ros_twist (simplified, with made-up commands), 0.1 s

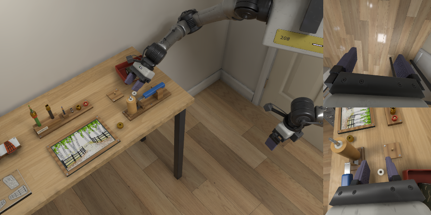R 363 -630 74, 68 -41 -62, -49 -87 3, 42. L 444 14 104, 3 -16 -99, -82 56 -11, 94. Base. Camera 1200 -133 1108, -58 -25 -78, -37 93 -2

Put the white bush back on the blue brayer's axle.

right_twist: {linear: {x: -0.014, y: -0.004, z: -0.054}, angular: {x: 0.12, y: 0.02, z: 0.24}}
right_gripper: {position: 0.042}
left_twist: {linear: {x: 0.000, y: 0.000, z: 0.000}, angular: {x: 0.00, y: 0.00, z: 0.00}}
left_gripper: {position: 0.094}
cmd_vel: {linear: {x: 0.000, y: 0.000}, angular: {z: 0.00}}
